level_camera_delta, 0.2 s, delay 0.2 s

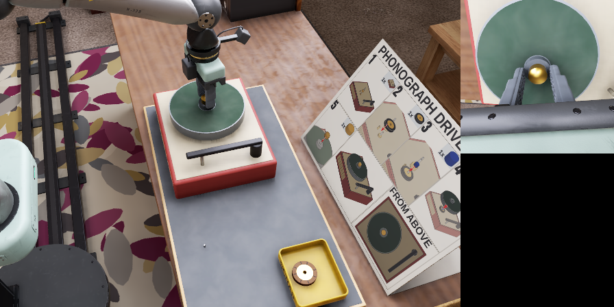R -55 699 734, 0 100 0, 44 0 -90, 34. Base. Camera 1628, 0 78 63, 100 0 0

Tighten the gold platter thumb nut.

R499480500500500500540 B500500500
